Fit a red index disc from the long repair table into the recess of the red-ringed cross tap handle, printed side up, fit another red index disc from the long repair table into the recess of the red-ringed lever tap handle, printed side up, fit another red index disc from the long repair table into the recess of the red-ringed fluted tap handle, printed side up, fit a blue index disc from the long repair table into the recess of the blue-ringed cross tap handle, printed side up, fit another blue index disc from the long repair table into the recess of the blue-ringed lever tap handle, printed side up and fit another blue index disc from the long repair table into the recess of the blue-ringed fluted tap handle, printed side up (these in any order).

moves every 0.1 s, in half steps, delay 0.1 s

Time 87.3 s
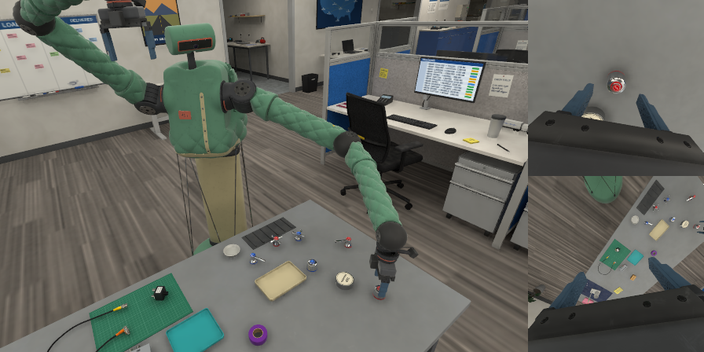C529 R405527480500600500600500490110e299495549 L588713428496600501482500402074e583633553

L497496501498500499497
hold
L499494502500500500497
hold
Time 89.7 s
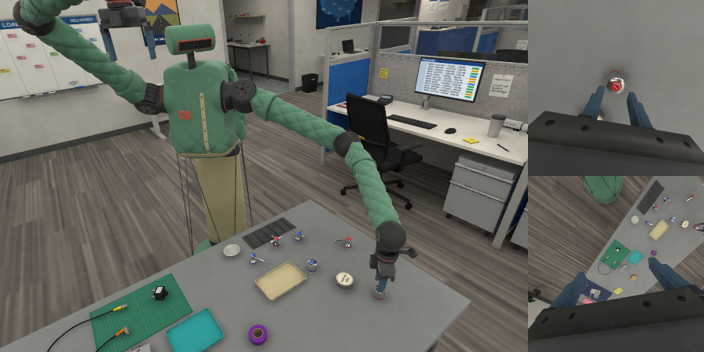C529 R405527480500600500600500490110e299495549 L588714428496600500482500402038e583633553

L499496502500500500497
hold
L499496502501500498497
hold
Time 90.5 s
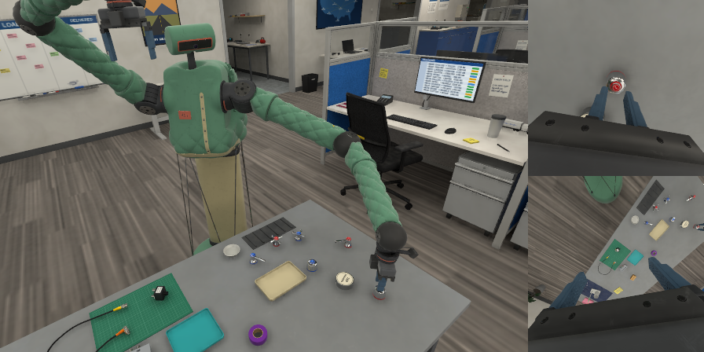C529 R405527480500600500600500490110e299495549 L588713428497600501481500402026e583633553

L499496502500500500497
hold
L498496504500500500495
L498500504
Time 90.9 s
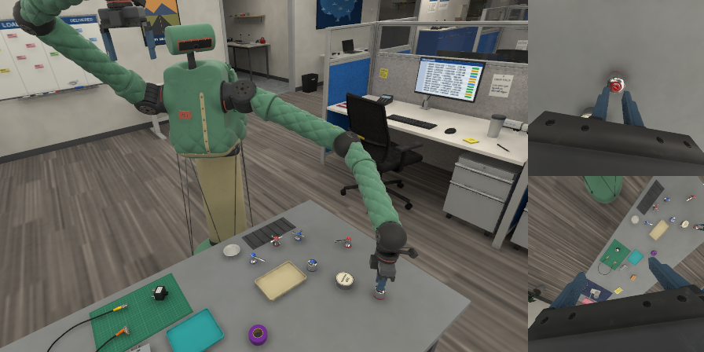C529 R405527480500600500600500490110e299495548 L588714428497600501481500402018e583633553

L498504504
L497506503
L497504503
L497502503
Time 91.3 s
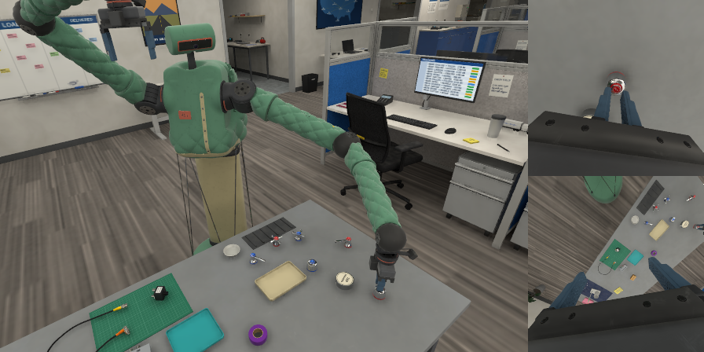C529 R405527480500600500600500490110e299495549 L588716428497600501481500402018e582634553

L498500504
L498500504
hold
hold
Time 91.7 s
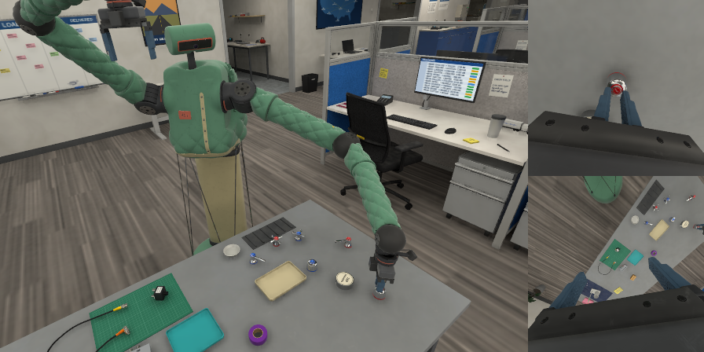C529 R405527480500600500600500490110e299495549 L588716429497600501481500402018e582634553

L498494504
hold
L499496506
L499496506
hold
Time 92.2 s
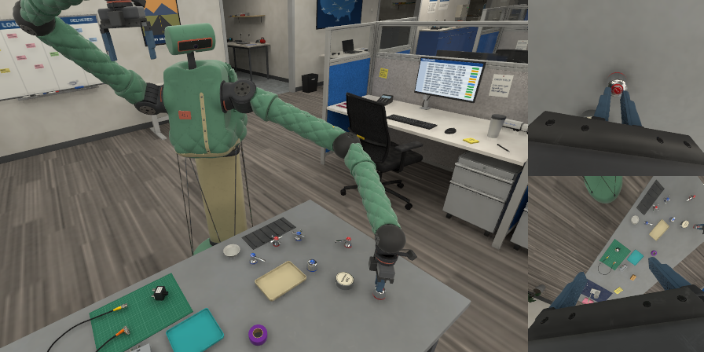C529 R405527480500600500600500490110e299495549 L588716429497600501481500402018e583634554

L498492504
L498490504500500500504
L499480502
L498470499e491494481
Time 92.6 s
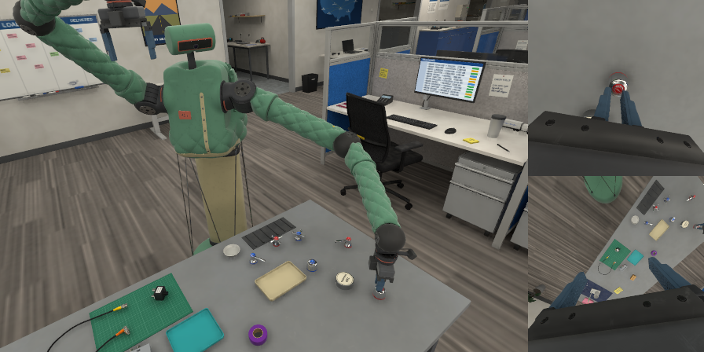C529 R405527480500600500600500490110e299495549 L588716429497600501481500402018e583634554

L498466499
L498470499
L498480499
hold
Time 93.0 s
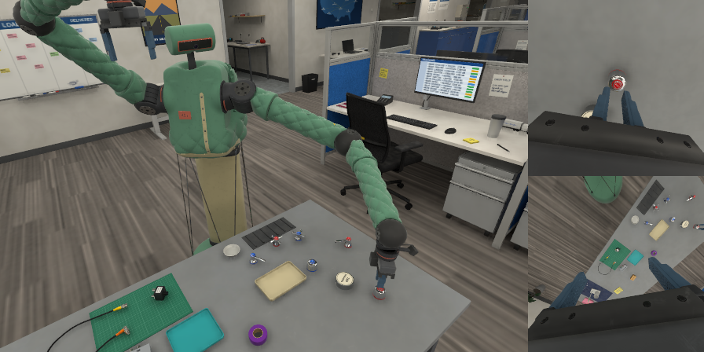C529 R405527480500600500600500490110e299495549 L588710429497600501481500402022e584631554

hold
hold
L498478504500498500540
L498458504500498500540
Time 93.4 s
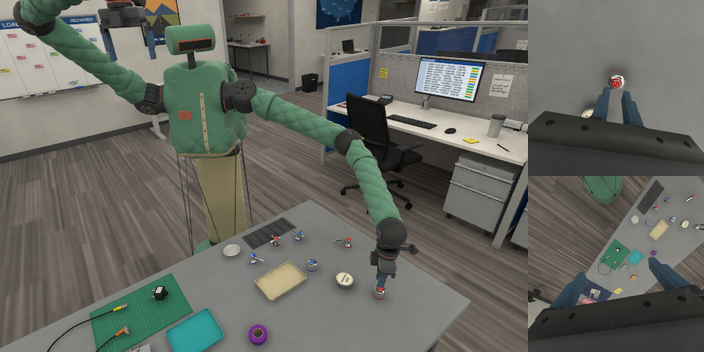C529 R406527480500600500600500490110e299495549 L588709428496600501482500402022e584631554

L498434505498500499540
L494420508500500500540
L492410512500500500540
L490412517500500500540
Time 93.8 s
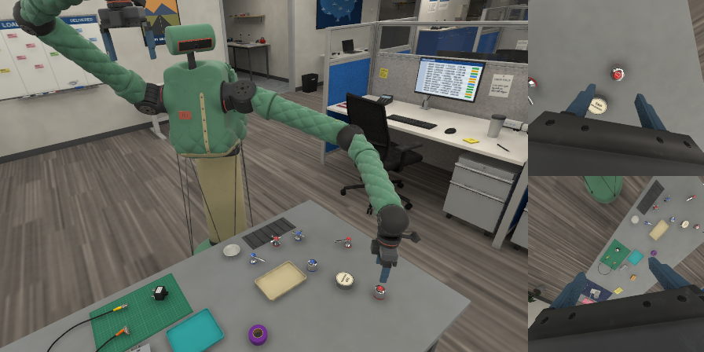C529 R405527480500600500600500490110e299495549 L587694430497600500482500402092e587625557

L482434529
L477466536
L481486533
L487492523
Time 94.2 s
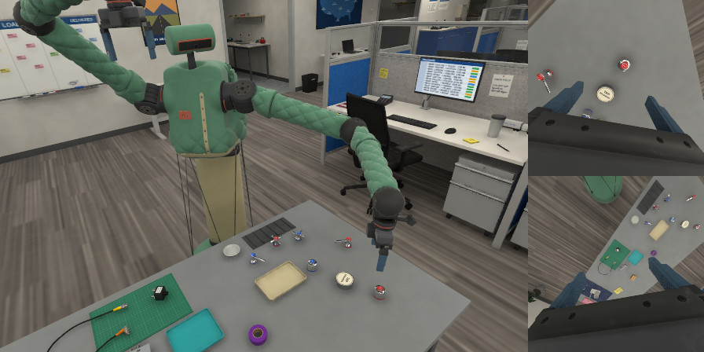C529 R405527480500600500600500490110e299495548 L584685436497600500482500402110e591621563

L492496514
L494496508
hold
hold
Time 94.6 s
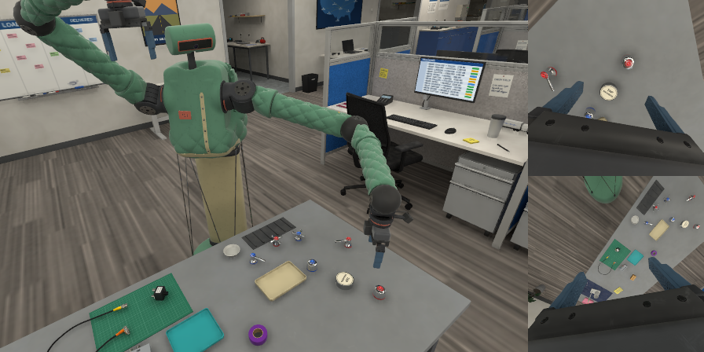C529 R405527480500600500600500490110e299495548 L583685437497600501482500402110e592620564

hold
hold
hold
hold
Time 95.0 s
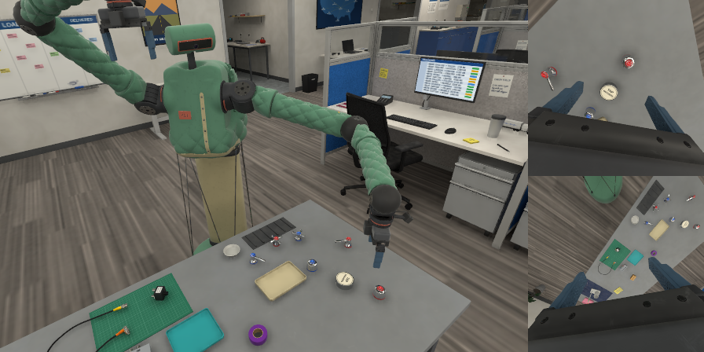C529 R405527480500600500600500490110e299495548 L583685437497600501482500402110e592620564

hold
hold
hold
hold
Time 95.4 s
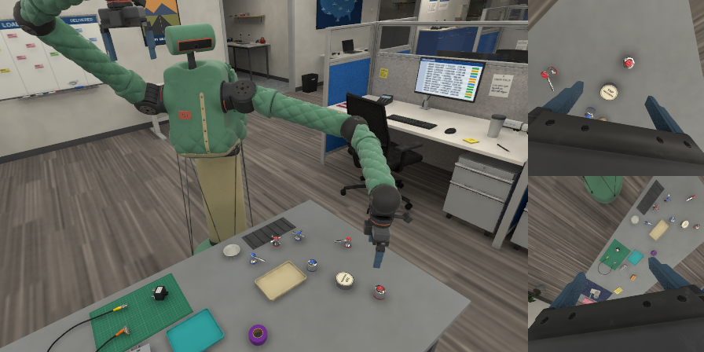C529 R406527480500600500600500490110e299495548 L583685437497600501482500402110e592620564

done
